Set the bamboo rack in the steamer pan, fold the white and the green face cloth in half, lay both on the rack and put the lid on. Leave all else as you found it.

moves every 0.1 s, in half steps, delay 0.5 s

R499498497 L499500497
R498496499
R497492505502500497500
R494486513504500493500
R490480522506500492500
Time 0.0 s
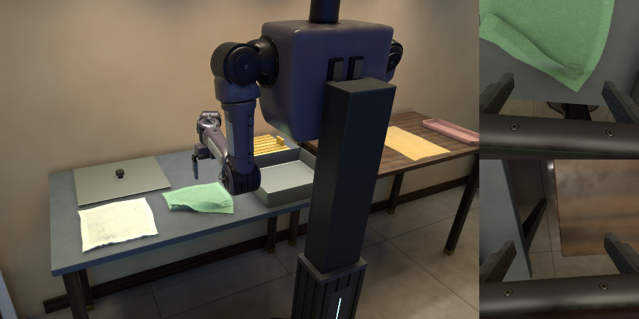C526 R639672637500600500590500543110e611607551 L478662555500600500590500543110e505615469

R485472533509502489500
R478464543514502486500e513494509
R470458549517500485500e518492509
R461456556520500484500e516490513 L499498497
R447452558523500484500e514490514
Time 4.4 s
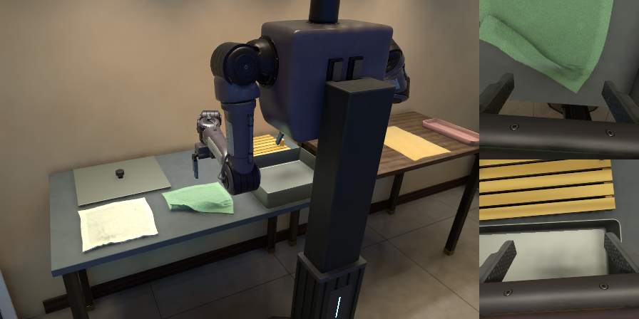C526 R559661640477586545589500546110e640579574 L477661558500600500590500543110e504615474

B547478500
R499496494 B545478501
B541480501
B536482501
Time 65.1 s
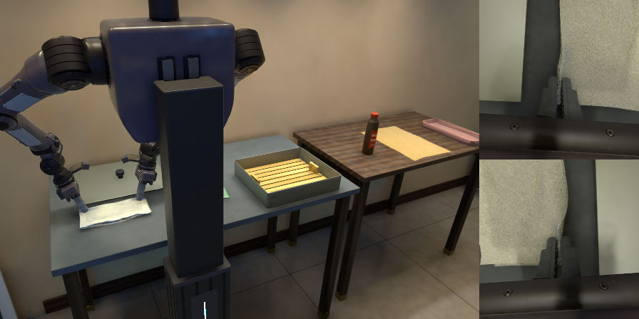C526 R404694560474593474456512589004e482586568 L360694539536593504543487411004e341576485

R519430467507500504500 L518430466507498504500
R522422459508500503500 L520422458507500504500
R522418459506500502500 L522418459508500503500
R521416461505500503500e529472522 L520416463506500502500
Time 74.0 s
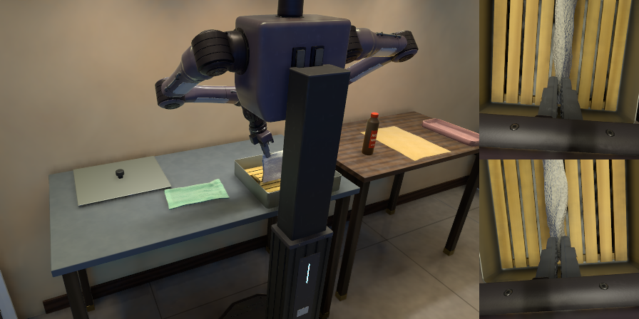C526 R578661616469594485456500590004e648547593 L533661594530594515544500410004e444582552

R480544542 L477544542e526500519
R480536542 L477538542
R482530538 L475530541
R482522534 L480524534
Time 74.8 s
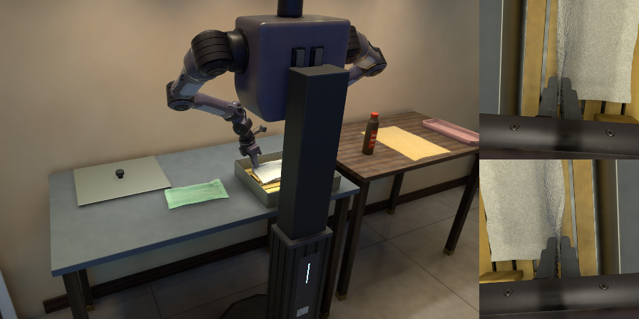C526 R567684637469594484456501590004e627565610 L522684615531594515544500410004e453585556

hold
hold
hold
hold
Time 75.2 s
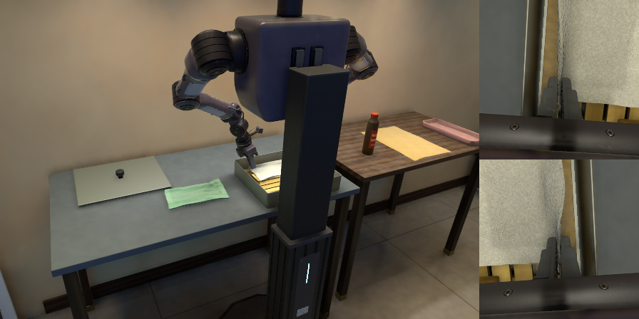C526 R565687642469594485456500590017e623568612 L520687620531594514543499410018e457585558

hold
hold
hold
R498496496 L498498496
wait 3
R498482499 L498480499
R497462501 L498460499
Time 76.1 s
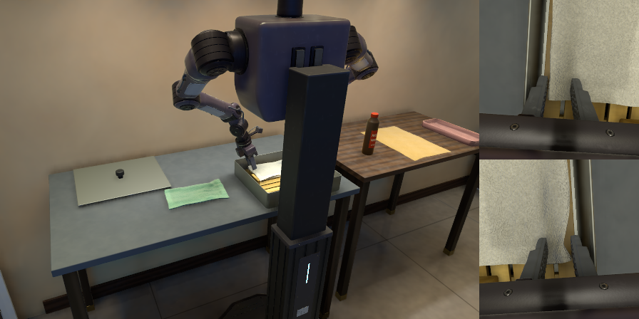C526 R565687642469594485456500590028e623568612 L520687620531594515544500410028e456585558

R497440501e514470504 L497440498
R493430496500500500507e519464501 L492432494500500500507
R470438480498500499500e507478504 L466440482
R443456467 L438458466498502499500
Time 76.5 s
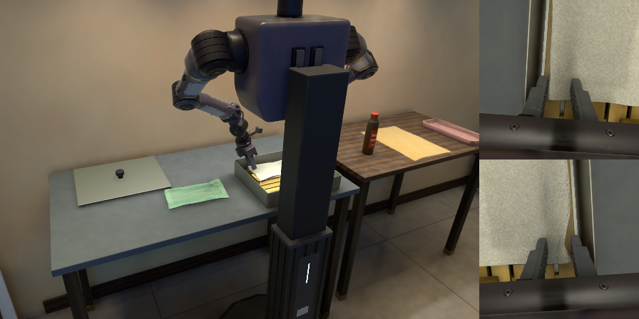C526 R565686642469594485456500590028e623568612 L520686620531594515544500410028e456585558

R424476459497502501500 L415478458497502498500
R417492455496502499500 L406492454
R418500453497502498500 L408500451497502498500e440480453
R419500456497502498500 L410502452497502498500
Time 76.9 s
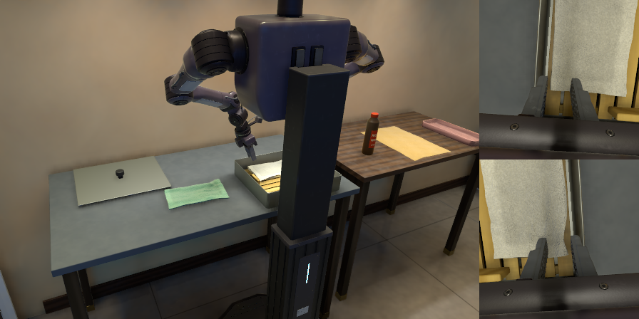C526 R562672641470594485457500590029e628560611 L516672619530594515544500410035e447580557

R420500454 L408502454496502499500
R420500454498500499500e445522518 L410500452
R420500454497502498500e440520518 L410500452497500498500
R419500456e435524515 L410502452497502498500
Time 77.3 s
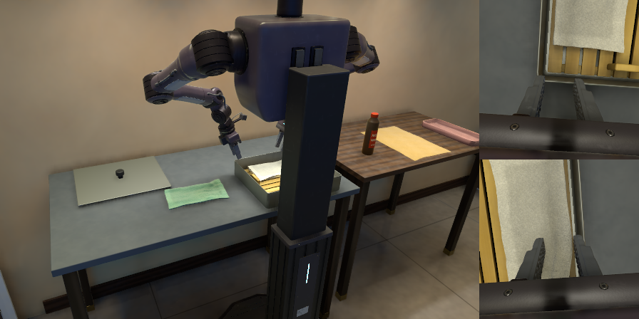C526 R545669632470594483458503591035e622563614 L497669609532594513542498409035e432576546

R417500455497500501500e433526511 L407502452497502498500
R418500453497500501500e431522510 L408500454
R422500455498502499500 L408500454497502501500
R422498455497502498500 L410500452496502499500
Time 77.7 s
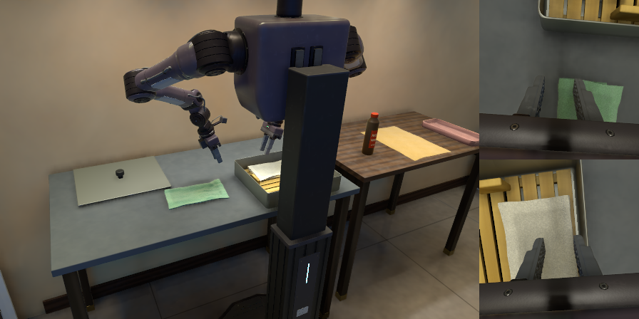C526 R527670622471594481459505591035e610568618 L477670599533594510542495409035e421571533

R422500455 L411500453
R421500457497502501500 L410500455498502499500
R423500456497502501500 L413500454496502499500
R428498460498502499500 L420500459e493482488
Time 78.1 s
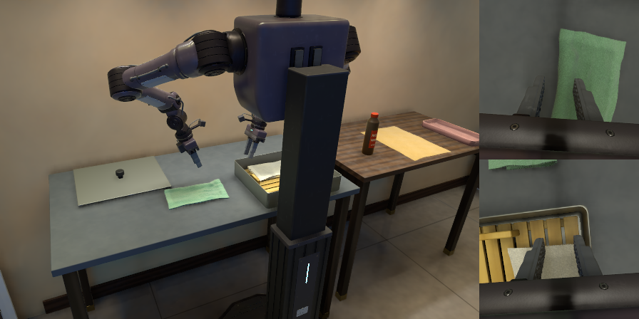C526 R508670612472594480459507591035e596574620 L456670589534594508540493409035e415566522

R446498469498500499500 L439500469498500499500
R466498480 L459498478
R486500488 L484498487
L498496496499500502500
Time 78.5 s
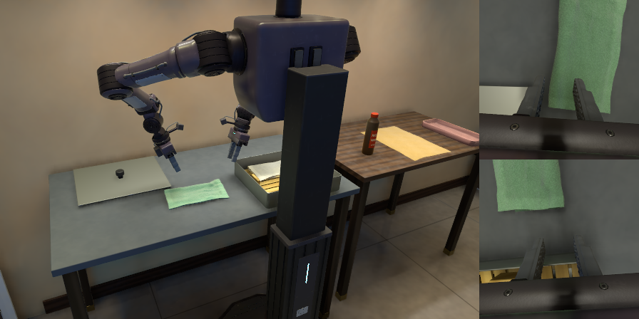C526 R491670603472593478461510591035e580578618 L436670579535593505539490409035e412562514

R504498501500502500500
R504498501
hold
hold
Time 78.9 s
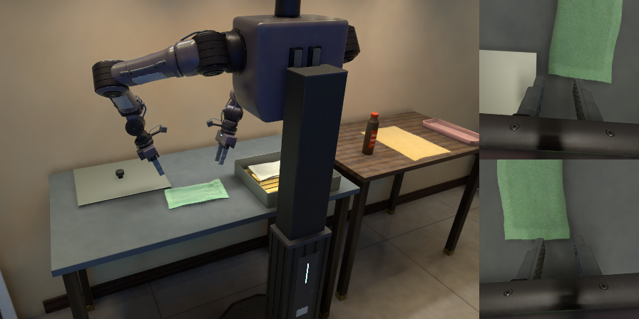C526 R481671597473593477461511591035e571580616 L425671574536593504539489409035e411560511

L504500498
L506500499
R506500502 L507500500
hold
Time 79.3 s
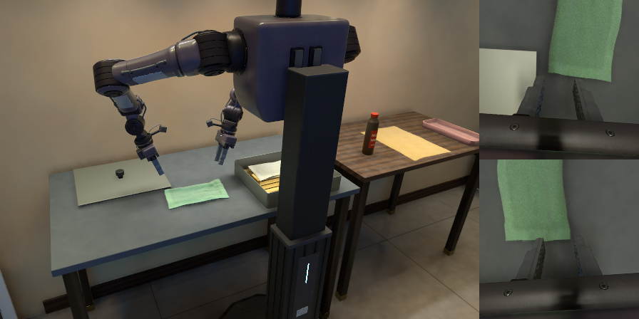C526 R482671598473593477462511592035e571580616 L425670574536593504539489409035e411560512

L504498501
hold
hold
R496514495500500500503 L510514499
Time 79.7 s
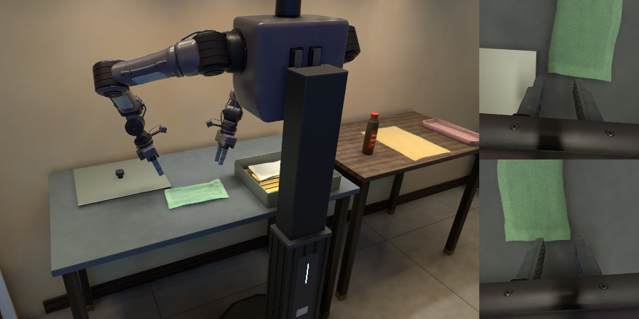C526 R481671598473593477462511592035e571580616 L425671574536593504539489409035e411560512

R492534490 L518534502500502500500
R486556486 L526556505
R481568485 L531566508
R484564484e461520469 L529562507
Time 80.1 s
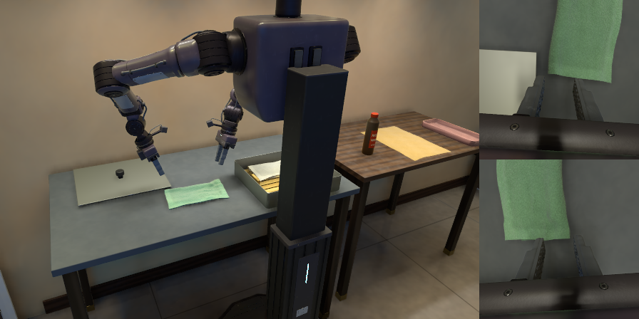C526 R482671598473593477462511592035e571580616 L426671574536593504539489409035e411560512

R489550488502502501500e466514475 L520550506
R493536493 L513538502
R497528493 L512528501
R499526497 L507524500
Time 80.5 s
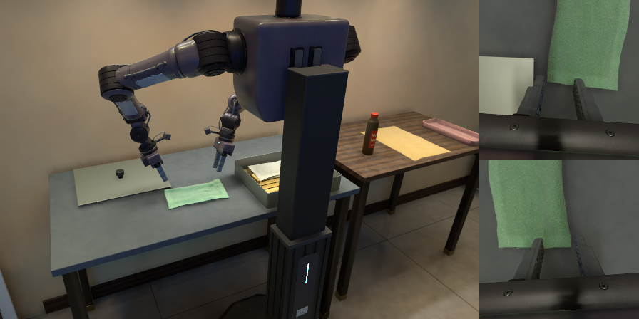C526 R479680596473594477462512592038e567583613 L430680575536593503538488408035e413564515

R500522500502500501462 L506522499502500501465
R501512498 L503512499
hold
hold
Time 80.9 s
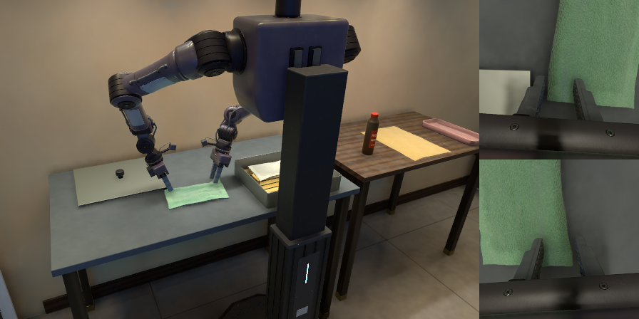C526 R476692594473594477462511592038e559588606 L433692576536593503538488408035e418573522

L503504499
R500506507
hold
hold
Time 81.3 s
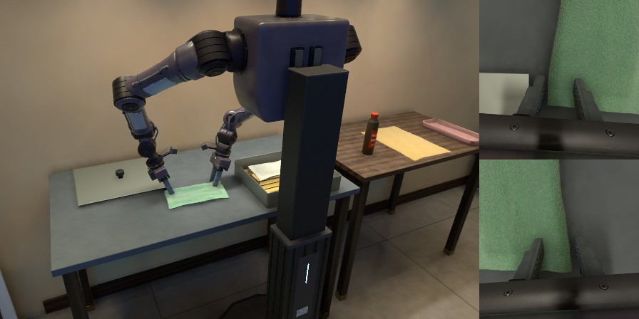C526 R476695593473594478462511592035e558588604 L434695576536593504538489408035e419574523

hold
hold
R506492502502500501500 L501492498
R507476497503500502500 L502474494503500502500
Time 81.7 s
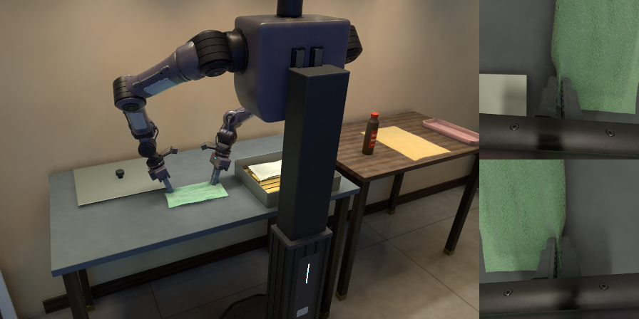C526 R475694593472593477462511592005e557588604 L434694576536593503538488408005e419574523

R511460488506500502500 L505456489505500503500
R513442480506500502500 L511442481507500504500
R518430469506500502500 L517430468508500503500
R519424460508500503500 L519422460508500503500e476448436
R520420458508500503500e525478524 L519418457508500503500
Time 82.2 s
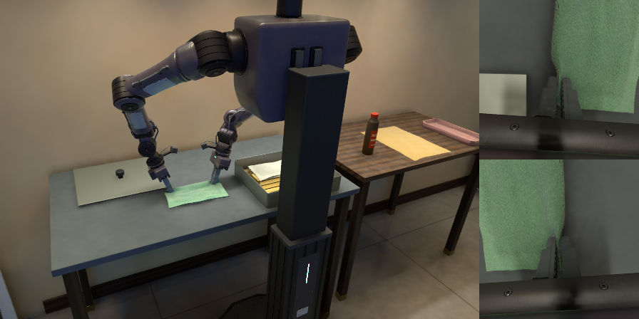C526 R476692593472593478462510592005e560588606 L434692576536593504538489408005e418573520

R518416462506500502500 L518416459506500502500
R515412467503500502500 L515412467506500502500
R513410473503498502500 L512410474
R512412482 L509410482
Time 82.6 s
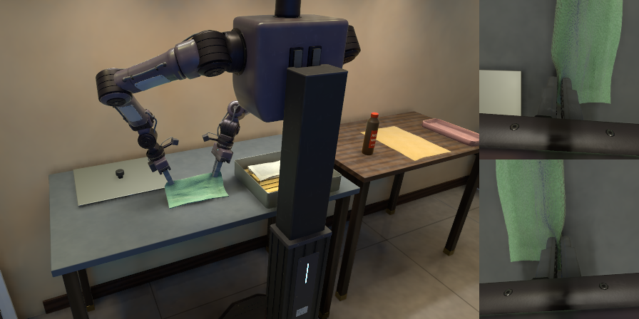C526 R478678587470594483462504592005e568585611 L437678570533594509538495408005e412563506

R508416488 L508416488
R504434493e487472513 L506434492
R503456495 L503456495
R503478495 L504478498
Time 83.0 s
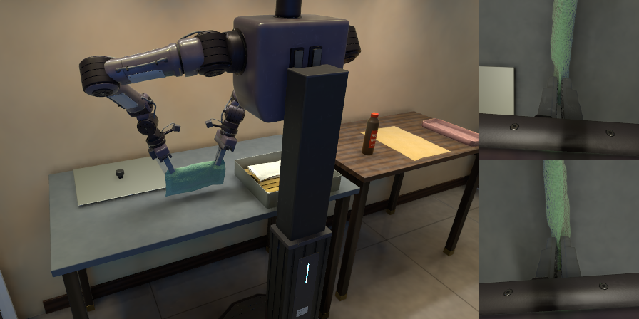C526 R481661580468594487462500593005e572582615 L439661563532594513539500408005e410554494

R504494498
L503498499502500501500
hold
hold
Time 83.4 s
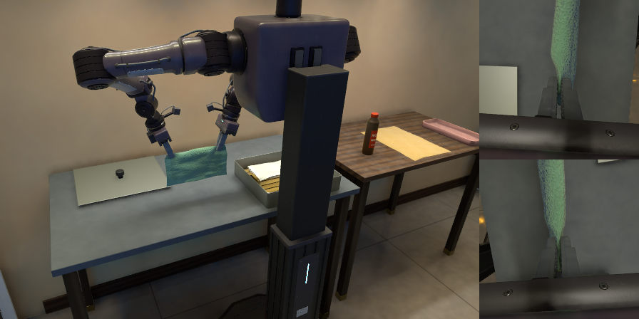C526 R482645578468594487461500592005e572576618 L440645560532594513539500408005e411547485

hold
hold
hold
hold
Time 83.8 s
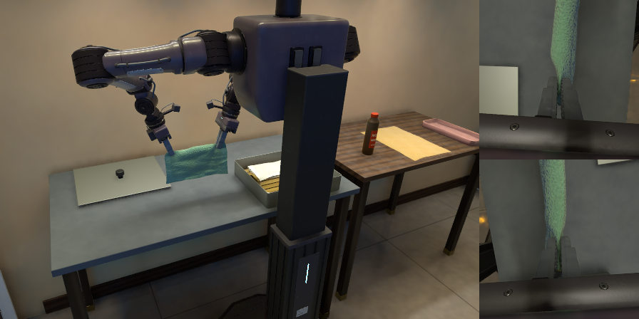C526 R482643577468594487461500592005e571575619 L441643560532594513539500408005e411546484

hold
hold
hold
hold
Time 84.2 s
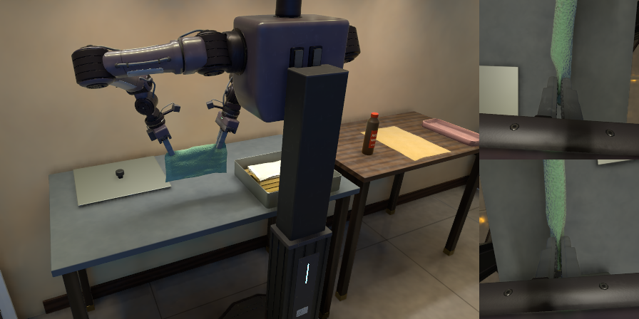C526 R482643577468594487461500592005e571575619 L441643560532594513539500408005e411546484

hold
hold
B500501496
B499504484
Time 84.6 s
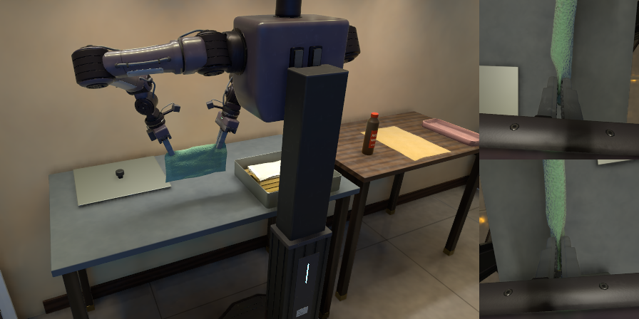C526 R482643577468594487461500592005e571575619 L441643560532594513539500408005e411546484

B499508467
B499512451
B498514441
B498515436
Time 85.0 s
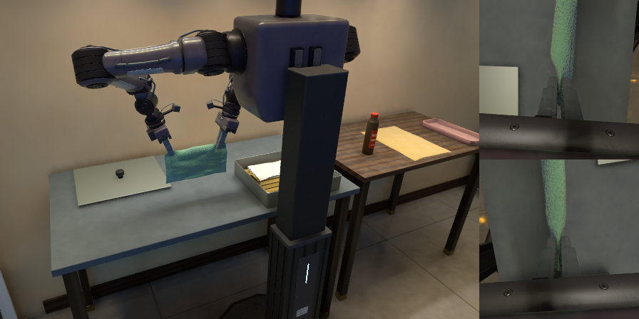C526 R482643578468594487462500592005e571575618 L441643561532594513538500408005e411546484

R504498498500502500500 B498515437
B499514441
B499512451
B499508465
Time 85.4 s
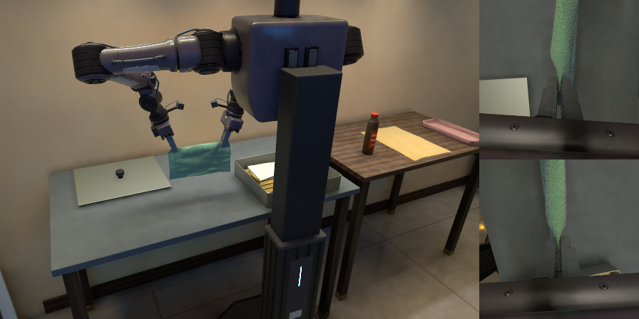C526 R488643582467594491474500597005e581575611 L444643571533594509526500403005e404546500

B499504483
L502498497
hold
hold
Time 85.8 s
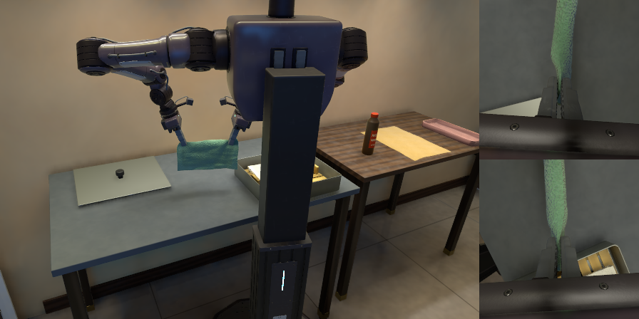C526 R496643588466594497493500600004e593575599 L451643585534594503508500400005e399546522

hold
hold
R501498498500500500500
hold
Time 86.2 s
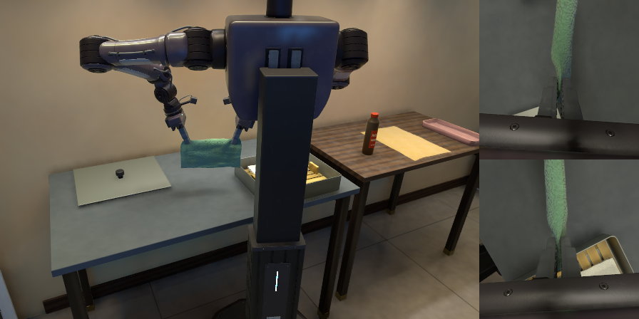C526 R497643588466594498496500600004e595575597 L452643587534594502505500400005e398546525

hold
R519498503500498500500 L520498499500498500500
R537500510500496500500 L538498501500496500500
R562500519500492500500 L562498505502492501500
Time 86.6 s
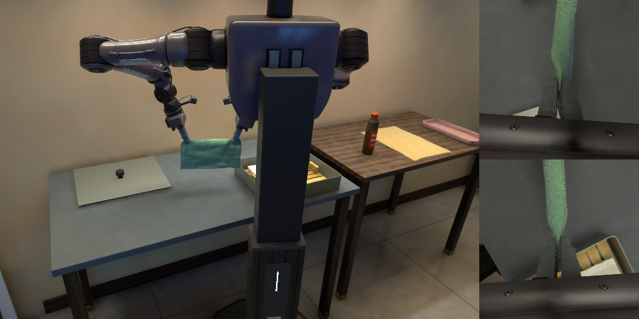C526 R497643588466594498496500600004e595575597 L452643587534594502505500400005e398546525

R582498525500490500500 L584498508502490501500
R591498529500488500500 L597498509500488500500
R593500530500486500500 L599498510500486500500
R593500530500486500500 L597498509500486500500
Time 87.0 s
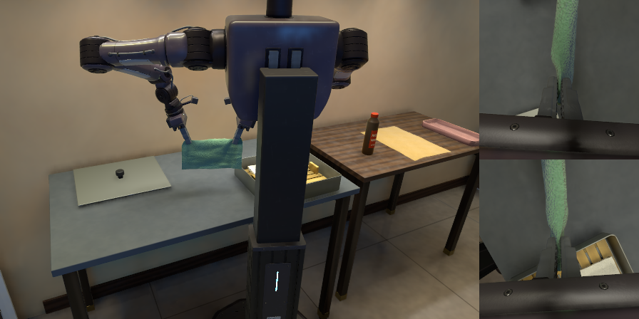C526 R499643589466594498494500600004e596575597 L454643587535594502506500400005e398547526

R593498530500486500500 L595498508500486500500e531530573
R593498530500486500500 L595498508500486500500
R593500530500486500500 L597498509501486498500
R593500530500486500500e550468471 L598500508500486500500
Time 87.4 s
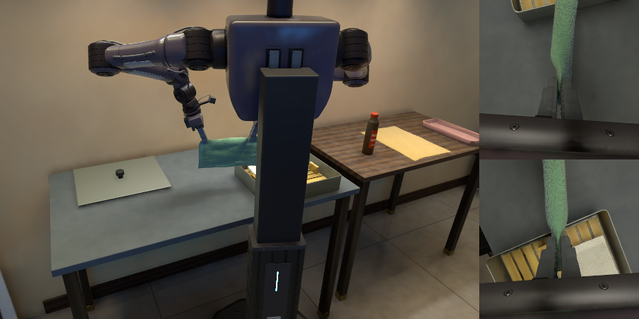C526 R519643596466594495484500599004e616570592 L475643590534594505516500401005e401553538

R593498530500484500500e544466474 L595500508500486500500
R593500530501484498500 L595498508502486501500
R593500530501486498500 L595498508500486500500
R589498528500486500500 L591498508500486500500e579524562
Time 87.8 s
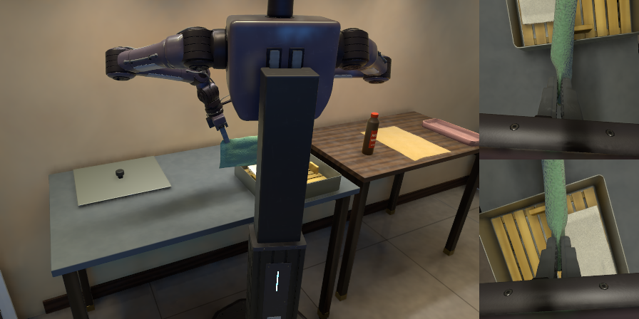C526 R540643604467594491474500597004e631565585 L497643592533594509526500403005e409560553

R582498525500486500500 L584498508500486500500e577516554
R562498519501490498500 L564498504500490500500e561512538
R540498512501494498500 L540498500500492500500
R518498505499496497500 L516498498
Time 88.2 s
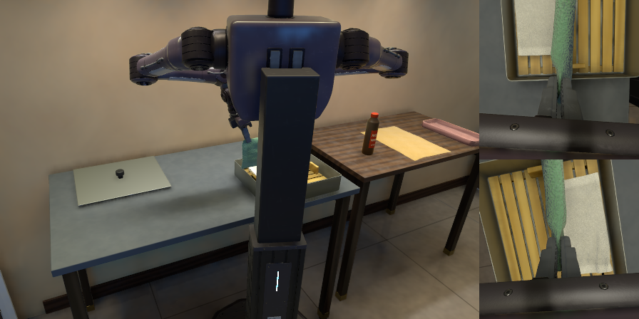C526 R560643611468594488464500593004e640558578 L518643594532594512535500406004e424568569

hold
hold
hold
hold
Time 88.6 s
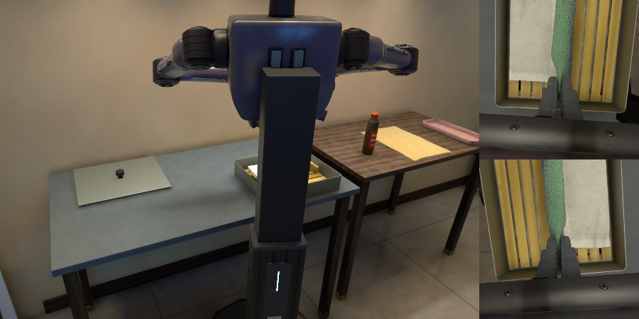C526 R575643616469594485457500590004e644555574 L533643596531594514543500410004e438571578

hold
hold
hold
hold
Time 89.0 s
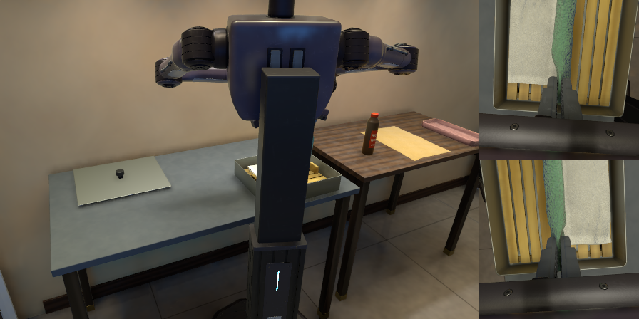C526 R575643616470594485457501590004e644555575 L534643596531594514543500410004e438571578

hold
hold
R498516499 L498516499
R498536499 L497538501
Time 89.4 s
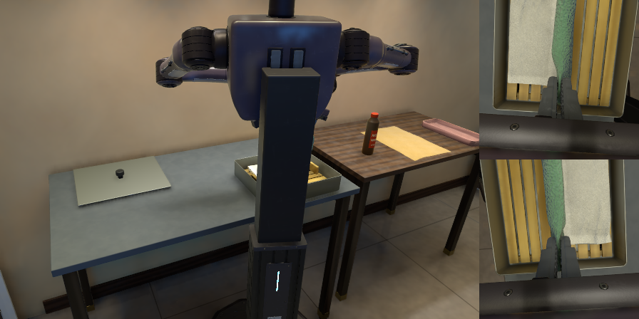C526 R575643616469594485457501590004e644555575 L534643596531594514543500410004e439571579

R498558499 L496558499
R499572497 L497572498
R507570483 L504572483
R516560465 L513562466e512528489
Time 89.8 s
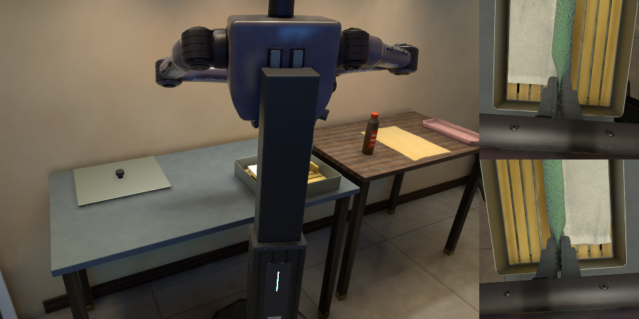C526 R575645616469594485457500590004e644556575 L534645596531594514543500410004e439572578

R522552452 L520554451e517528489
R524550446 L522552445e518530488
R523552448 L520552448e521530487
R521552454 L519556453e521530487
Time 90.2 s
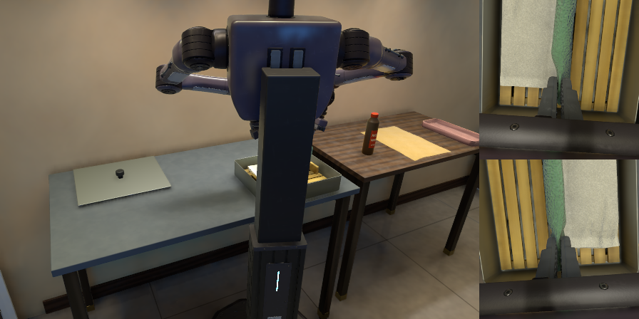C526 R576659615470594484457501590004e641561576 L534659595531594514543499410004e439578575

R519550457 L517554456e522530486
R519548457 L518548454e523528487
R519540457 L517540456e522524488
R519532457 L517534456e522520488
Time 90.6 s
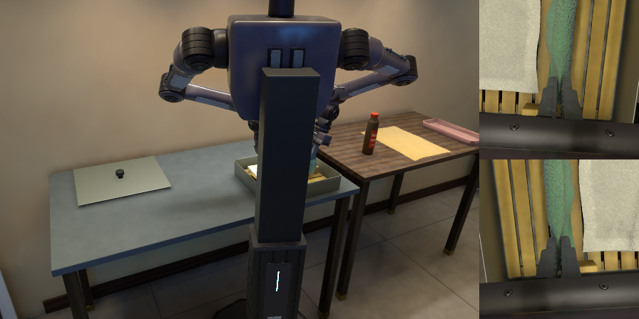C526 R580670606470594485457501590004e643563572 L539670586531594514543500410004e442583573

R517524463 L514526461e518518491
R514518468502500501524 L512520467500498500524e517514492
R509508479 L507512478
R504500491 L502504489
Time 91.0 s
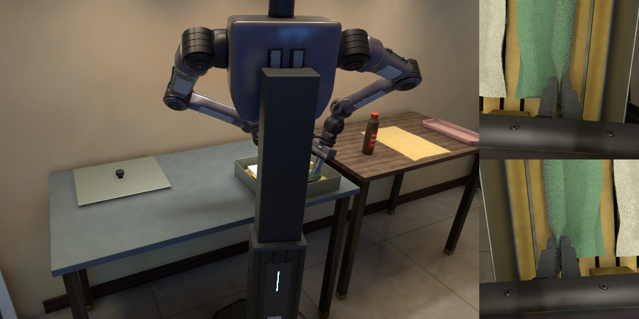C526 R585682595470594485457501590004e645566567 L544682576531594514543500410004e448591569

hold
L498498499
hold
hold
